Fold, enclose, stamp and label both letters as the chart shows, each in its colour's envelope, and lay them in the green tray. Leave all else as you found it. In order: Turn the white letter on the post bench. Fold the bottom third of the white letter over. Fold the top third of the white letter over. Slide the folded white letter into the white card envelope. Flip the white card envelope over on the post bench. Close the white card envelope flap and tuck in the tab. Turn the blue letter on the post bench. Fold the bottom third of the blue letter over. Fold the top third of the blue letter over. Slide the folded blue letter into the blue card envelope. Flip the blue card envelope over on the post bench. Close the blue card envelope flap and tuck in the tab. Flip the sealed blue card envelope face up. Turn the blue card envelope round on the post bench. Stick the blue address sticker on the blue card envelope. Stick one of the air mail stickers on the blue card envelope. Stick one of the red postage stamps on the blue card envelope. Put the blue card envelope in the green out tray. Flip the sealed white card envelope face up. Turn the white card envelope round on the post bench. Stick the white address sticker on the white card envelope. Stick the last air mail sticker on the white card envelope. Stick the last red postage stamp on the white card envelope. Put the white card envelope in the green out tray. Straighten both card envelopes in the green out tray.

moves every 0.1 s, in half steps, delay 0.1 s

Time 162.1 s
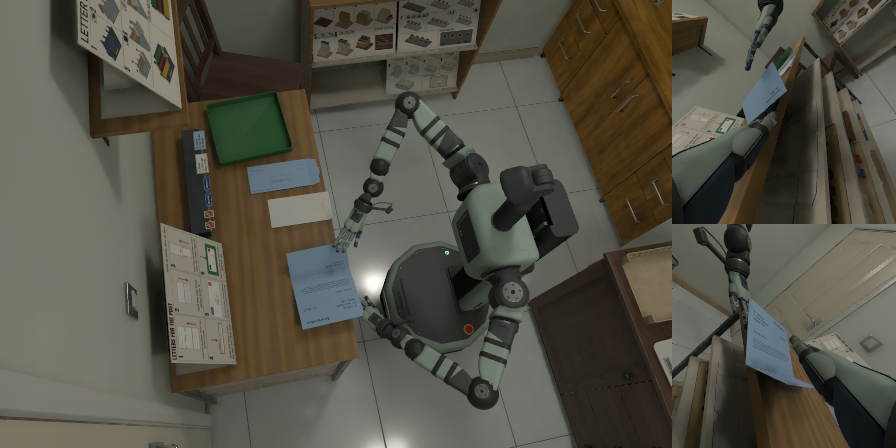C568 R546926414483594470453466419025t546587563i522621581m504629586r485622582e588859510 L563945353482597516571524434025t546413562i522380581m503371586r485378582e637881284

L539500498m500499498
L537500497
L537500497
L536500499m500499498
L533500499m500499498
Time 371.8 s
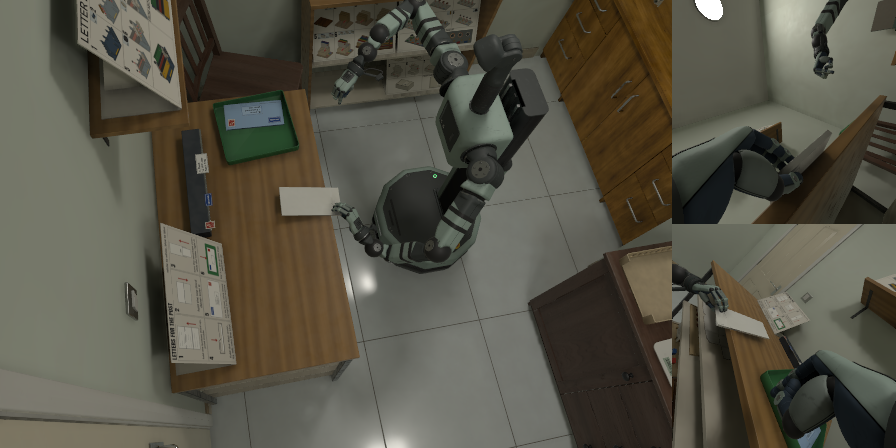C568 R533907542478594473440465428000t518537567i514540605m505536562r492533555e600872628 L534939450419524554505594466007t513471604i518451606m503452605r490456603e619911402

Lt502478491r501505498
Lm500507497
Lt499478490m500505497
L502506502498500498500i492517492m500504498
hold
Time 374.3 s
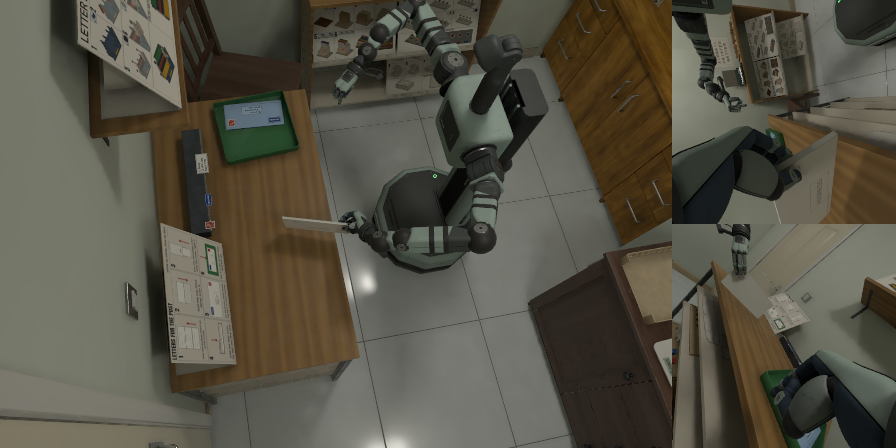C568 R533906542478594473440465428000t518537567i514540605m505536562r492533555e600871628 L540907418430572504483489402003t513469603i520453606m503454604r489458602e634848389

L514508448439516501500e479428545
L515514452441514501500e477424555
L517518454441512501500e467420572
L516520460445510502500e457428582
L513526468449508502500e446444587
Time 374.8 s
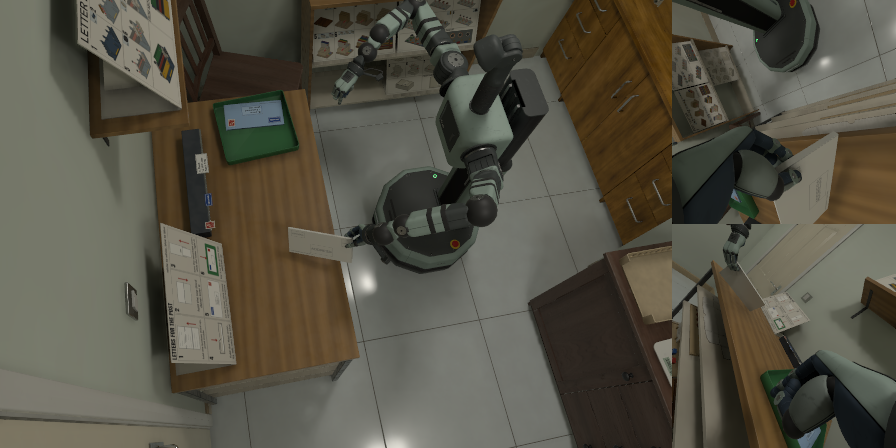C568 R533907542478594474440466428000t518537567i514540605m505536562r492533555e600872628 L544911402428563472471436429003t513469603i520453606m503454604r489458602e627825407

L512548476449508502500m501503499r501506497e423466593
L511570483447510502500e402492596
L508582489449510502500e398522586
L507582495457510504500e409544563
L506568499473506502500e431546542
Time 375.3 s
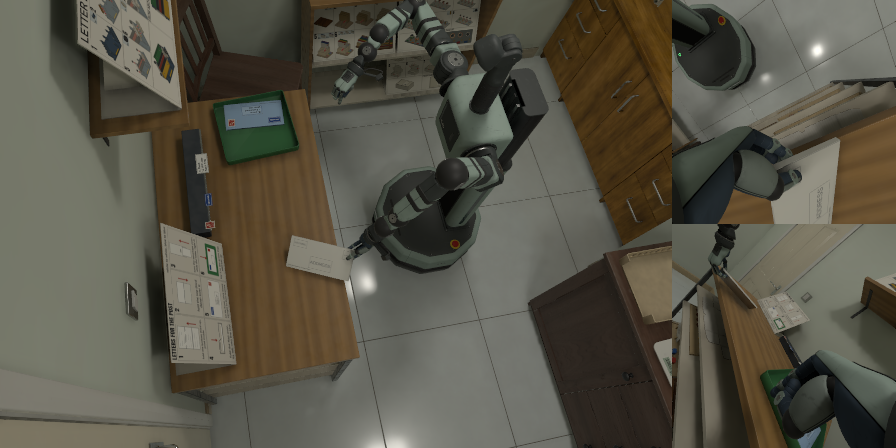C568 R533907542478594473440466428000t518537567i514540605m505536562r492533555e600871628 L546927397423545454469412464003t513469603i520453606m504455604r489459602e609822427

L504550499488502500500e449540529
L504536499e465532519
L504530499500500500500r502508496e474526510
L502518498
Lt502481492i497516492m500505497r503512494
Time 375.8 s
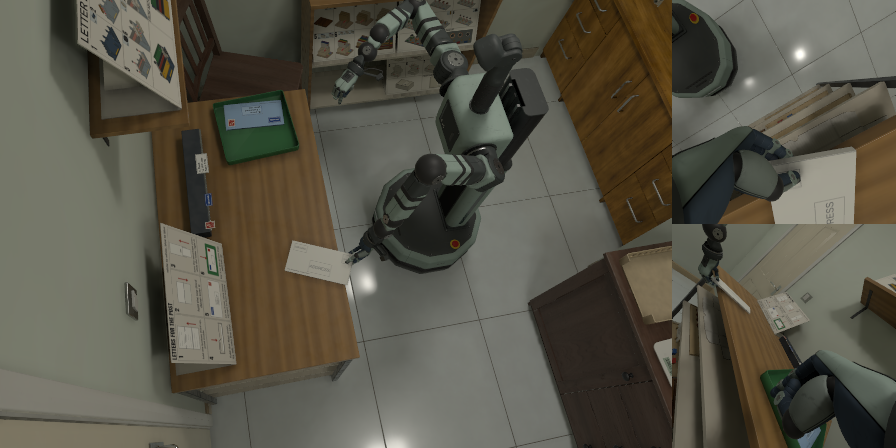C568 R533907542478594473440465428000t518537567i514540605m505536562r492533555e600871628 L546938397422540452470409473003t511469603i519454605m504453605r488454604e596831435

hold
hold
Lt503485495i499512495m500504498r501508496
Lt501495499i500504499m500501500r500503499
Lt500501500i501500500m500499500r499500500
Li500499500r500499500
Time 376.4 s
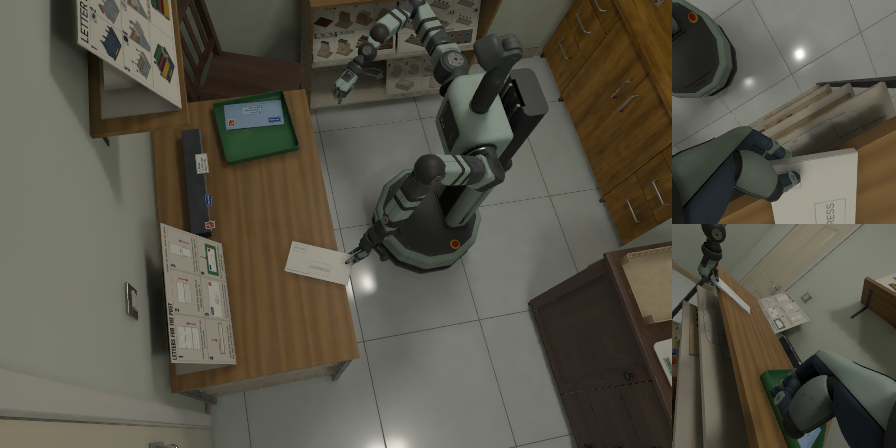C568 R533907542478594473440465428000t518537567i514540605m505536562r492533555e600871628 L546938397422540452470408474004t511470603i518454606m504453605r489454604e595832435

Lt500501500
Li500499500m500499500r501499499
Lt500503500i500497500m500497500r500497499
Lt501507500i500490499m500491499r500492498
Lt501513500i500488499m500489499r500488499
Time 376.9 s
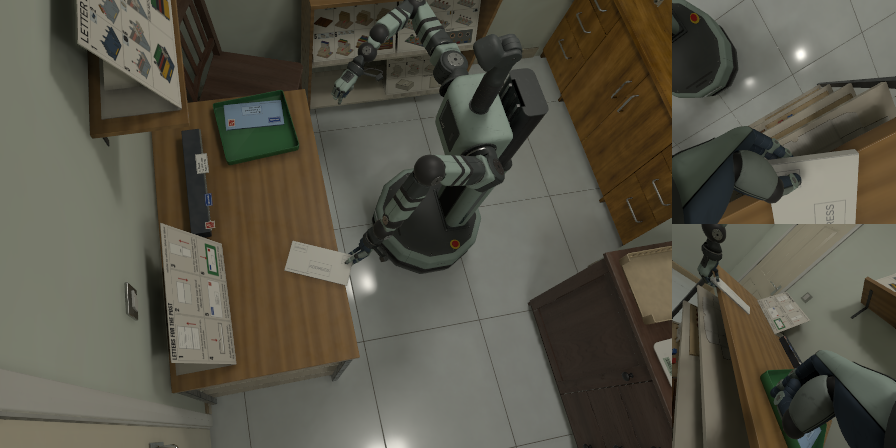C568 R533907542478594473440465428000t518537567i514540605m505536562r492533555e600871628 L546939397422541452469409473010t511473603i519451606m504450605r489450604e595832435

Lt501511501i499489500m500490500r501489499
Lt501506501r501492500
Lt501501501
Lr500499500
hold
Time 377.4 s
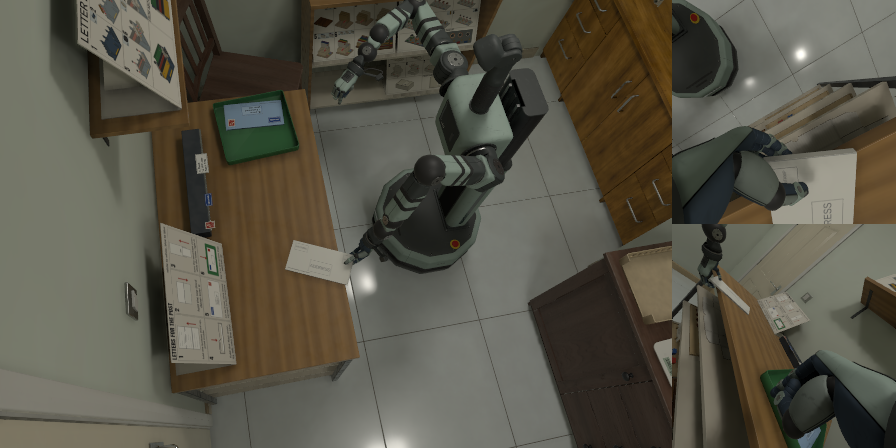C568 R533907542478594473440465428000t518537567i514540605m505536562r492533555e600871628 L546939397422541452469409473032t512483605i518439606m504439605r490438602e595832435

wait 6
L504500501
L515500510
L529498521
L544498529
L553496534
L555484535506494499500
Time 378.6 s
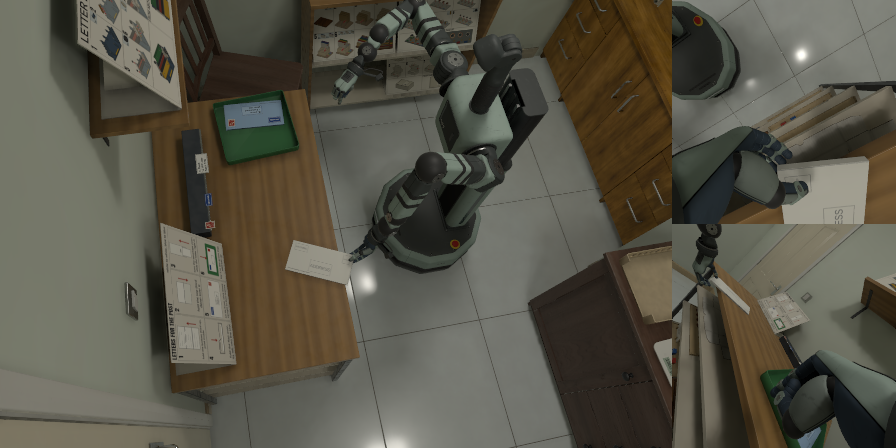C568 R533907542478594473440465428000t518537567i514540605m505536562r492533555e600871628 L553938402422540452469409473032t512483605i518439606m504439605r490438602e597829437

L552464532514486498500
L539440522524478500500
L523426508533470499500
L509436491539462496500
L497458479543460496500
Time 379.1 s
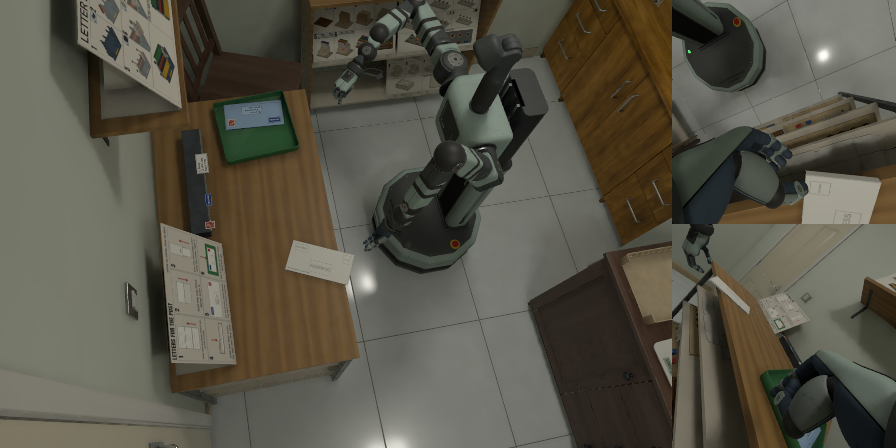C568 R533907542478594473440465428000t518537567i514540605m505536562r492533555e600871628 L563927408431550448474415454032t512483605i518439606m504439605r490438602e609817439

L486478470545458497500
L481490465545458497500
L480496460543458498500
L482498461543460498500
L482500461543460498500
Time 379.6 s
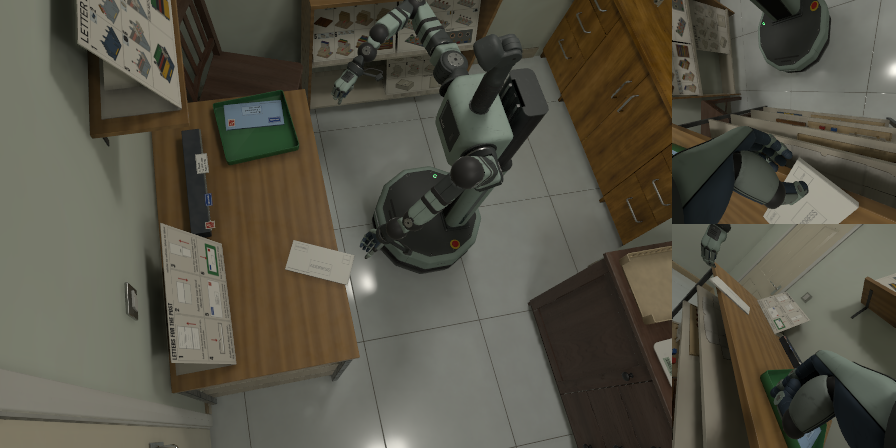C568 R533907542478594473440466428000t518537567i514540605m505536562r492533555e600871628 L560922400456575451501446416032t512483605i518439606m504439605r490438602e619819420

L480500459543458496500
L480500460543458496500
L480502460543458498500
L482502461545458499500
L482502461543460498500
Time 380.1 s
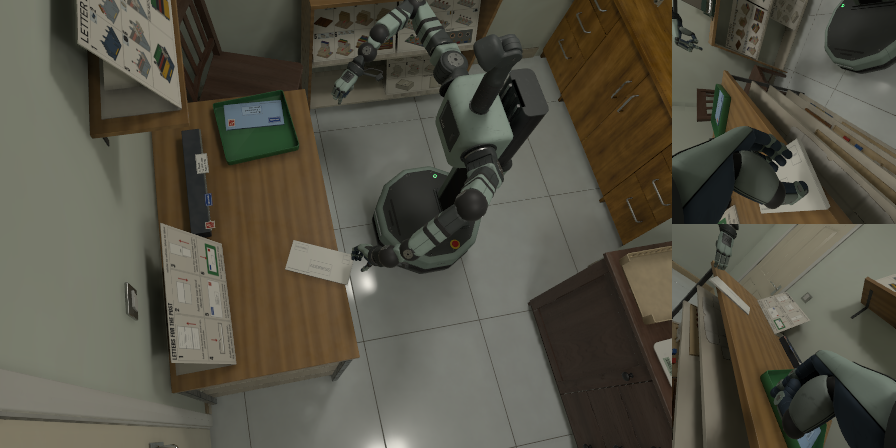C568 R533907542478594473440465428000t518537567i514540605m505536562r492533555e600871628 L554923390474593473535483408032t512483605i518439606m504439605r490438602e624833401

L482502461543460498500
L482502461543458498500
L482502461543458498500
L484502461539460498500
L488500470531470499500
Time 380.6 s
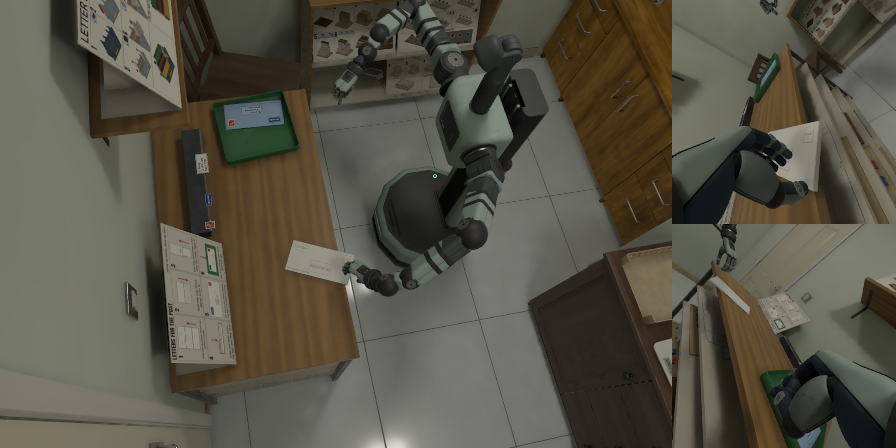C568 R533907542478594473440466428000t518537567i514540605m505536562r492533555e600871628 L548923380482598504568516428032t512483605i518439606m504439605r490438602e628852390

L493500481522480501500
L497500491510488502500
L500498500502496500500
hold
hold
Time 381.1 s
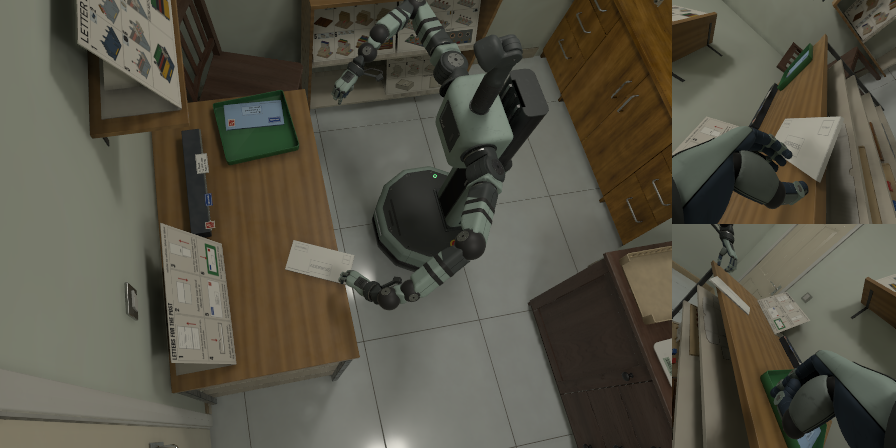C568 R533906542478594474440466428000t518537567i514540605m505536562r492533555e600871628 L546924376481597515577524441032t512483605i518439606m504439605r490438602e629857388

hold
hold
L504498503
hold
hold
L502498502
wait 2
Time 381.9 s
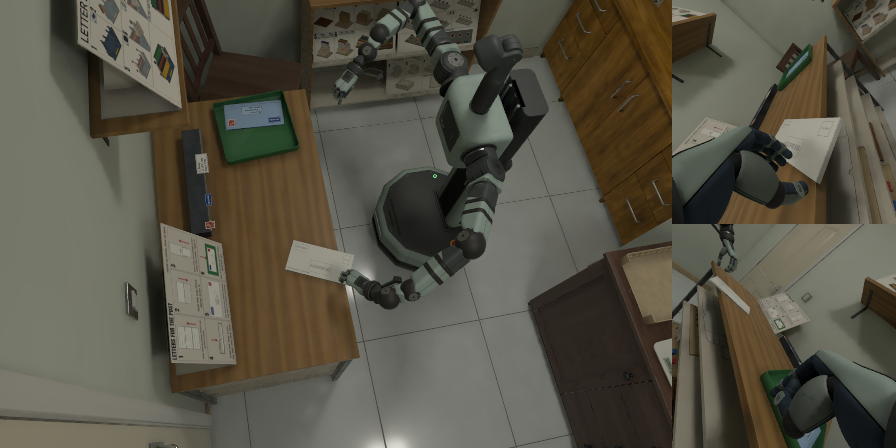C568 R533907542478594474440466428000t518537567i514540605m505536562r492533555e600871628 L546924377481597515576524440032t512483605i518439606m504439605r490438602e629857388

B501502500
B503508500
B506516500
B509524500
B513532500
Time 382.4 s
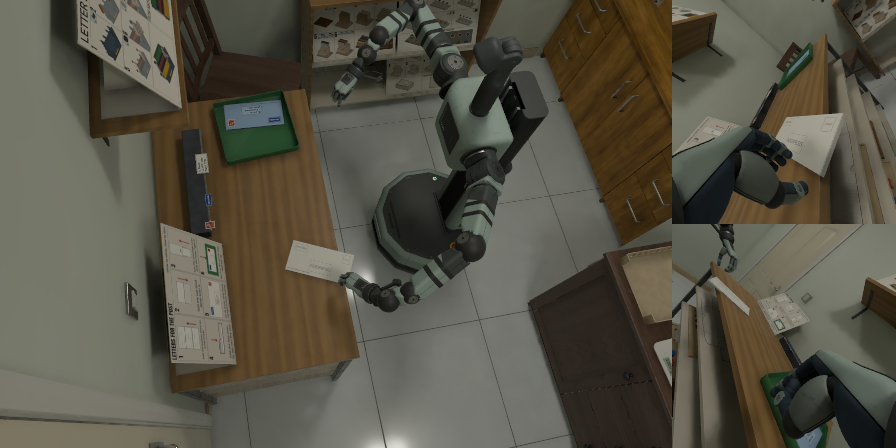C568 R532907538478594473440465428000t518537567i514540605m505536562r492533555e599871624 L546923373481597514576524440032t512483605i518439606m504439605r490438602e629857384

B516540500
B518547500
B519552500
B521557500
B523560499
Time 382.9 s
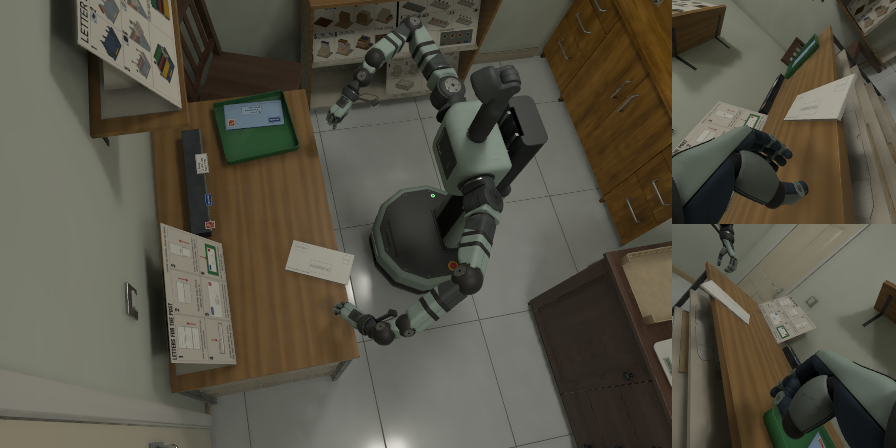C568 R528907511478594473440465428000t518537567i514540605m505536562r492533555e595871600 L542923346481597515576524440032t512483605i518439606m504439605r490438602e625857361

B525563499
B525565500
B524564500
B524564500
B524562500
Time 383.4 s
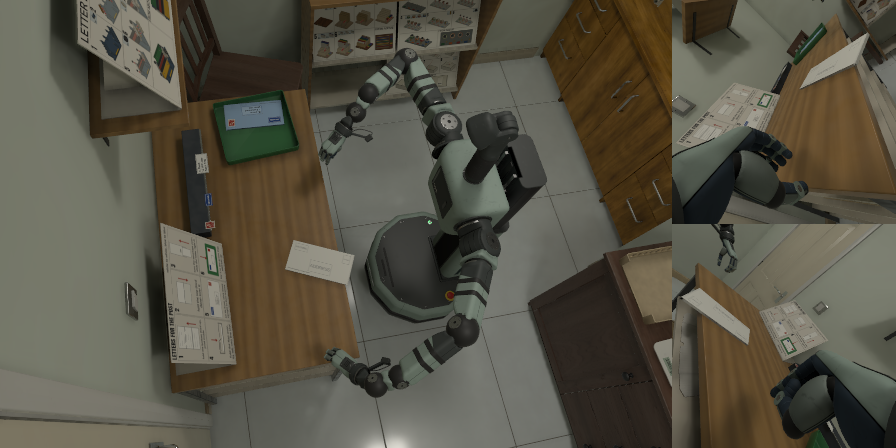C568 R522907474478594474440466428000t518537567i514540605m505536562r492533555e590871564 L536924309481597515576524440032t512483605i518439606m504439605r490438602e619857324

B523559500
B521555500
B519549500
B517543499
B514537499
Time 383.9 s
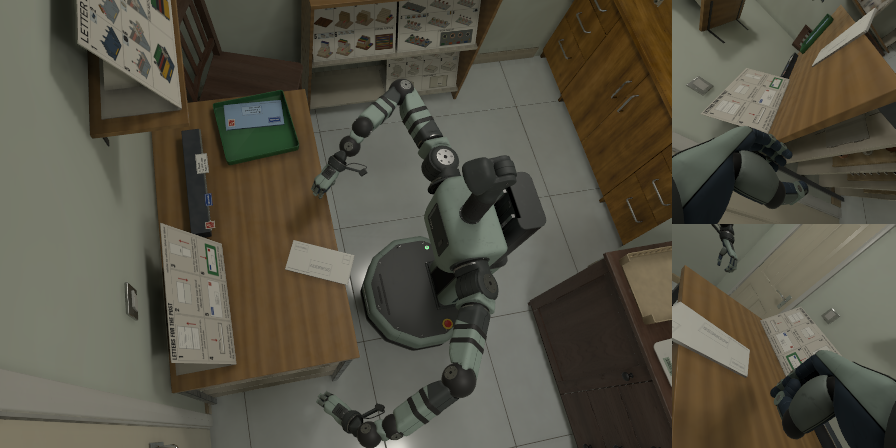C568 R517906440478594474440466428000t518537567i514540605m505536562r492533555e584871527 L530924275481597515576524440032t512483605i518439606m504439605r490438602e613857287

B511530500
B508521500
B505512500
hold
hold
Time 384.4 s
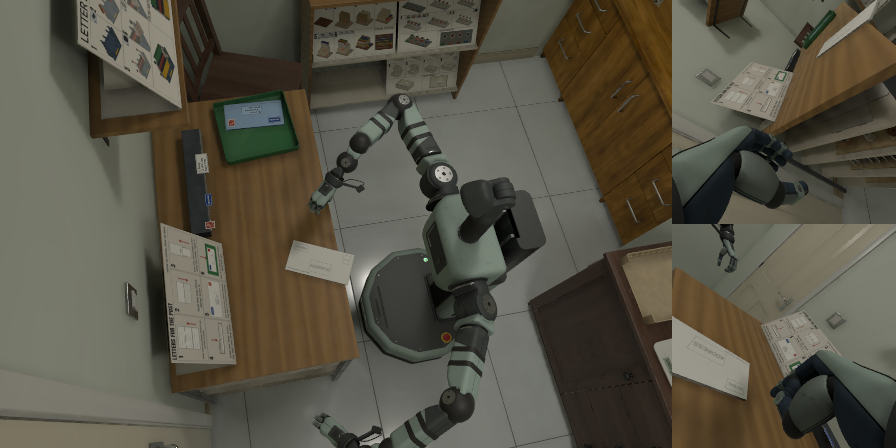C568 R515906429478594474440466428000t518537567i514540605m505536562r492533555e583871516 L528924264481597515576524440032t512483605i518439606m504439605r490438602e612857276

hold
hold
hold
hold
hold
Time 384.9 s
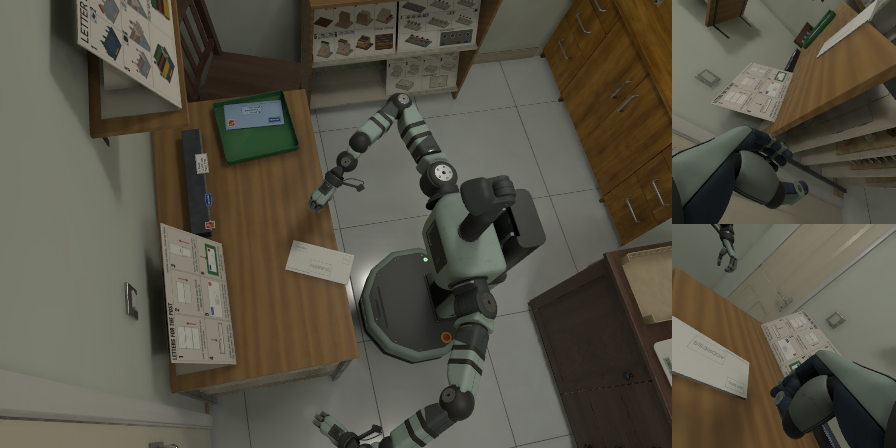C568 R515907430478594474440466428000t518537567i514540605m505536562r492533555e582871516 L528924265481597515576524440032t512483605i518439606m504439605r490438602e612857276

hold
Li500499500
Lt516492500i501488500m500494501r500499500
Lt535477493i502470496m499476503r499490501
Lt543460480i503455487m499455497r498470499
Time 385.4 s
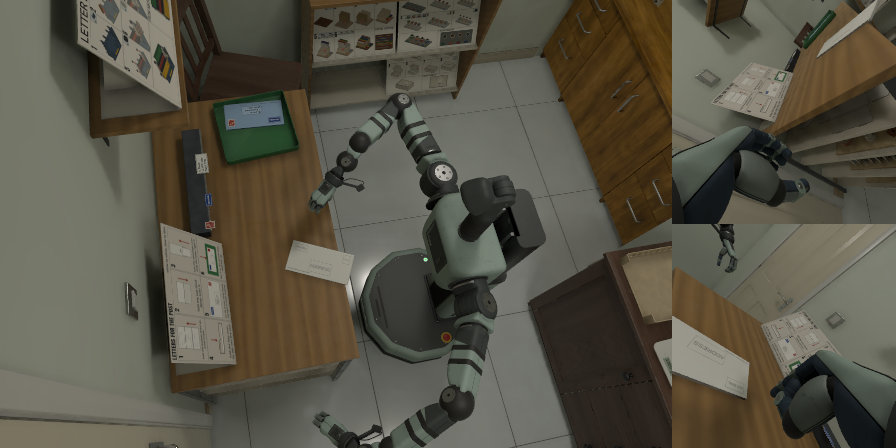C568 R516907430478594474440466428000t518537567i514540605m505536562r492533555e582871516 L528924265481597515576524440033t520480605i518433606m504436606r490437603e612857276

Lt530448466i504453476m500445484r497455490
Lt504449463i503472483m501456479r497457484
Lt489464474r498469481
Lt490482485i500498498m500491492
Lt494497499i497507507m500506505r499495495
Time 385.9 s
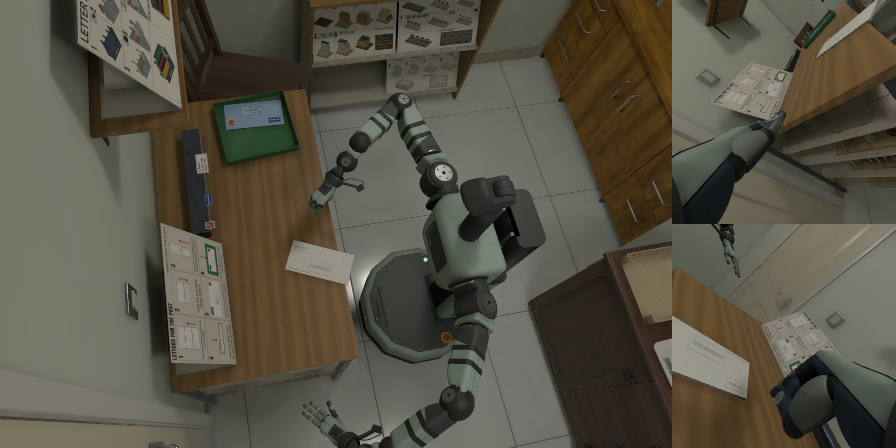C568 R516907430478594474440466428000t518537567i514540605m505536562r492533555e582871516 L528924265481597515576524440025t552417565i522384586m504374589r486384587e612857276

Lt497512508i492533520m499540518r500518511
Lt490525512i492561521m500577503r503562513
Lt481535507i496563513m501580471r506582484
Lt475536498i500547501m502552460r506565462
Lt480527495i501524496
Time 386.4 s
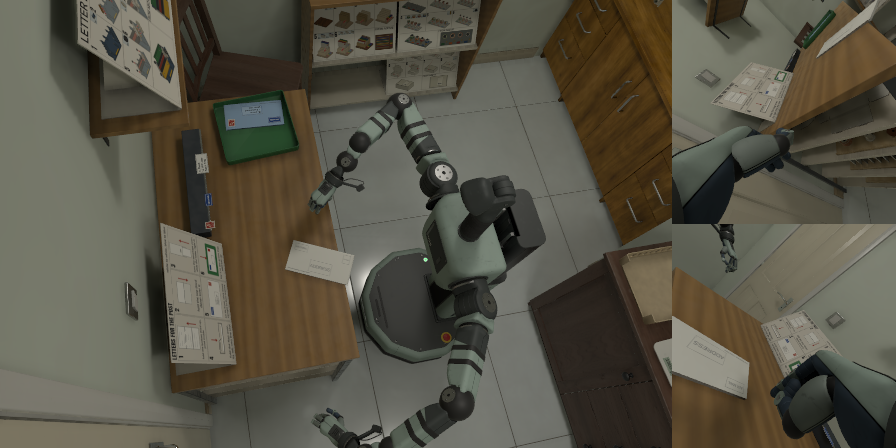C568 R516907430478594474440466428000t518537567i514540605m505536562r492533555e582871516 L528924265481597515576524440000t531446573i514449607m504461575r491462578e612857276

Lt488514496i500509498
Lt495506497i500503499m500501495r500501494
R500502498 L503498507t497502498i500502500m500500496r500500495
R496510489500494500500 L505492521t499502498i500501500
R489518476500486500500 L506486541i500501500
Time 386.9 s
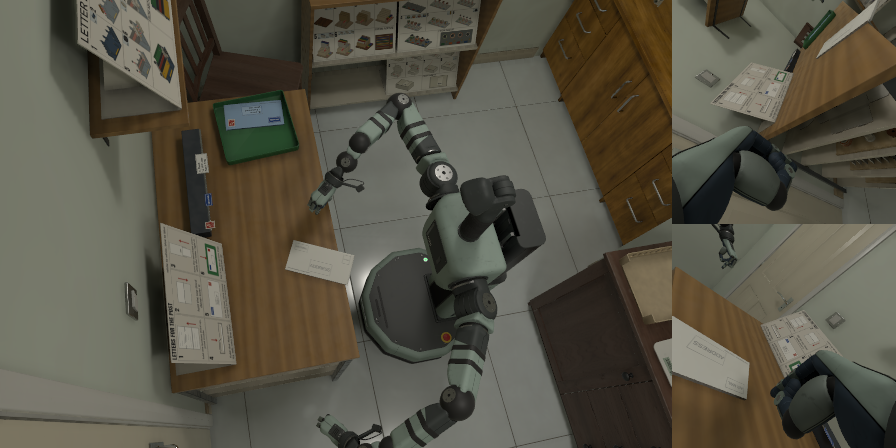C568 R515907429478594473440465428000t518537567i514540605m505536562r492533555e582871516 L529923266481597515576524440000t519461568i514458605m505464563r492467557e612857276

R483532463500480500500 L508480566t499501499
R477542452500474500500 L510478584502500500500t499501500i500501500
R474546444500470500500 L510482595502500502500
R471550439500470502500 L514488599
R471552439500470502500 L514492599
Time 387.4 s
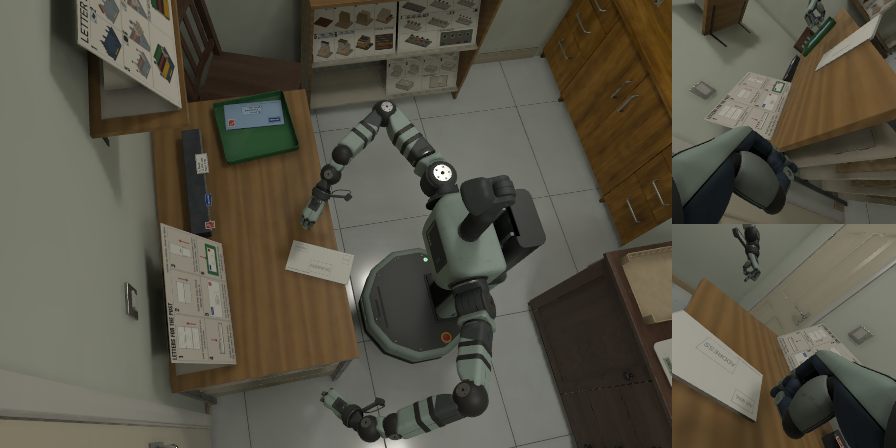C568 R508919415486594469460466415000t518537567i514540605m505536562r492533555e566874506 L531919289480597515576525440000t518463567i514460605m505463562r492467556e618843279

R472550441500470502500 L514496599e507478509
R476548446500474500500 L513498601502500500500
R480544455500480500500 L513498601
R487532468500488502500 L514498599502500502500
R494522483500494502500 L513498601
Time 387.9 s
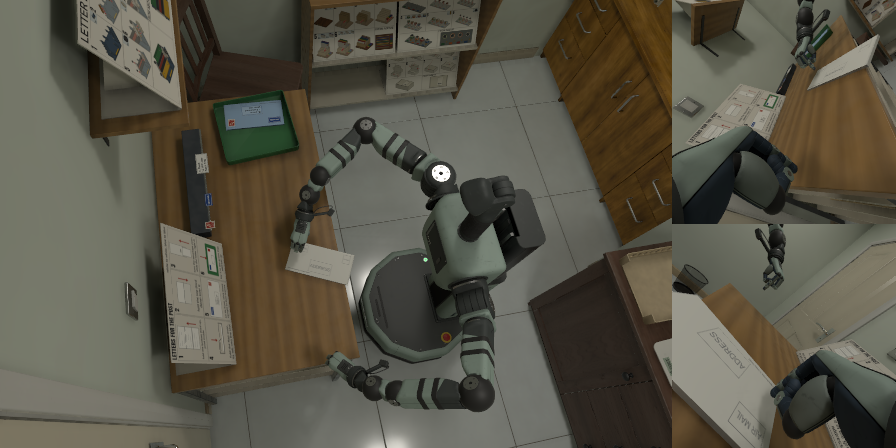C568 R502931402493594466479466409000t518537567i514540605m505536562r492533555e555877494 L535919313480597516576526441000t518463567i514460605m505463562r492467556e619838281

R499510494 L513496601
R500502498500500500500 L513498601
L513500601502500502500
L511500601
L511498601
